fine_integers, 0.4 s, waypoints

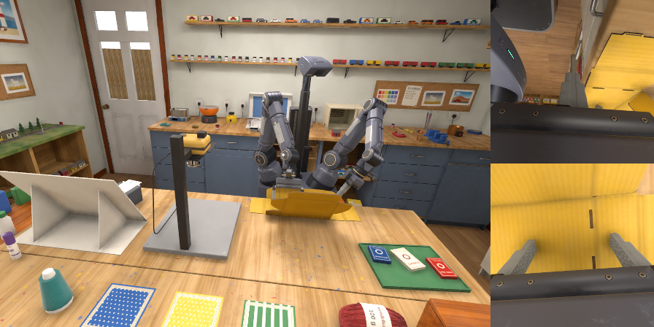R 444 -82 18, 44 1 -90, 1 -100 0, 110. L 344 173 40, 2 -50 -87, 100 2 2, 0. Base. Camera 1434 -185 627, -92 -9 -39, -11 99 3
44442,-8220,1766,-30575,-160,-7066,10995,34415,17298,4027,19041,19323,-4940,0,0,0,0

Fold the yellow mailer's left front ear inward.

44368,-8429,682,-30605,-4,-6797,11000,37714,13633,3928,19221,19372,-4953,0,12,26,3
